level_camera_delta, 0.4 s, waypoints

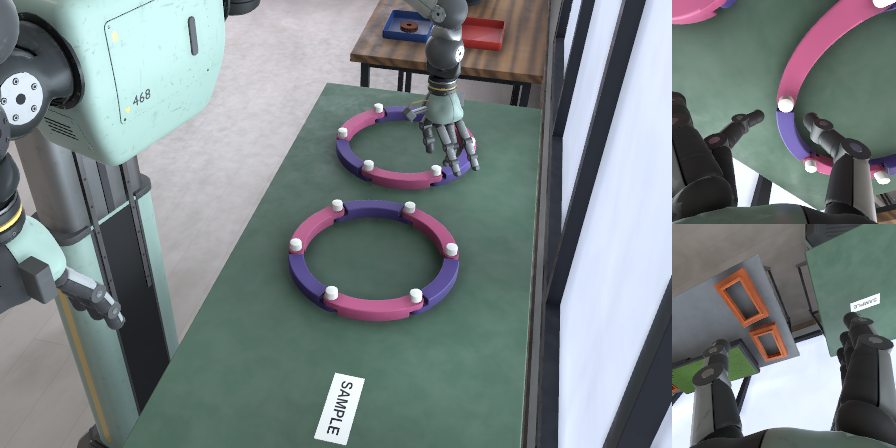R -266 494 428, 0 100 0, 52 0 85, 126, tips 0 -75 145, 23 74 147, 0 74 147, -23 74 147. L 227 855 1320, 3 100 -7, -45 8 89, 46, tips 0 32 145, 23 -102 129, 0 -31 147, -23 -102 129. Base. Camera 934, 0 62 78, 100 -1 0

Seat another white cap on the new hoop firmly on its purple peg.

R501500500 L500524498500500500482t500489500i500500500m500511500r500501501 B500500500
